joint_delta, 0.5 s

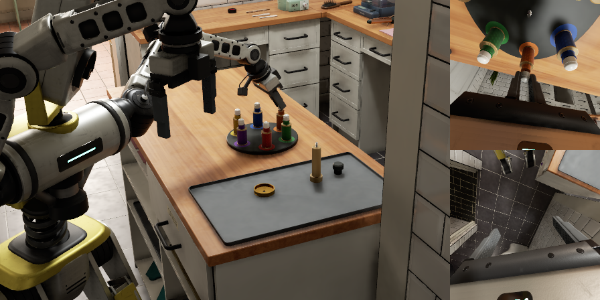R joints 152 -6 -131 51 -18 105 -137, 404 5 432, 0 0 -100, 0 100 0, 110. L joints 51 123 -98 62 139 -38 -15, 56 835 102, 24 44 -86, -88 48 0, 17. Torso joints 388. Base. Camera 1071 -747 848, -56 71 -43, 80 60 -5

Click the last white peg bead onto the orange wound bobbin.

L505495495496500502499483 B500500500
